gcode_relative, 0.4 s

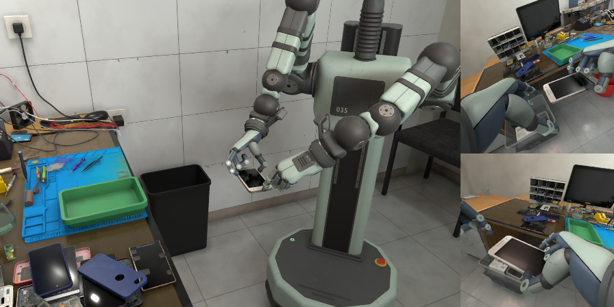R 511 -204 127, 49 44 -75, 66 -75 -1, 34, tips 12 8 93, 12 71 93, 6 38 53, -8 36 47. L 564 -109 151, -33 -36 -87, -75 67 1, 46, tips 13 1 105, 13 -80 106, 5 -36 63, -8 -33 56. Camera 1339 74 622, -83 -33 -45, -38 93 1

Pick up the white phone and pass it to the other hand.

T1 G91 G1 X0.5 Y25.2 Z3.1 A0.0 B-0.2 C5.1 S18.7
T2 G91 G1 X0.0 Y0.0 Z0.0 A0.0 B0.0 C0.0 S46.4
